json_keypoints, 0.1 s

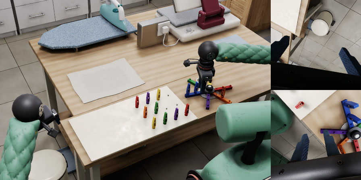R 591 -187 153, 0 -1 -100, 94 -33 0, 32. L 454 567 295, 37 -16 -91, -23 94 -26, 110. Base. Camera -440 630 1214, 69 -32 -65, -40 -92 3
{"right": {"points": [590.9, -186.6, 272.7, 566.2, -178.5, 152.6, 615.6, -196.0, 152.7]}, "left": {"points": [409.8, 587.2, 404.5, 439.5, 628.4, 277.8, 469.1, 506.5, 311.8]}, "base": [0.0, 0.0, 0.000]}

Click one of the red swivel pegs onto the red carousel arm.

{"right": {"points": [582.7, -135.6, 252.5, 556.9, -133.4, 132.4, 609.2, -137.4, 132.6]}, "left": {"points": [410.1, 587.2, 404.4, 439.8, 628.4, 277.7, 469.4, 506.4, 311.8]}, "base": [0.0, 0.1, 0.000]}
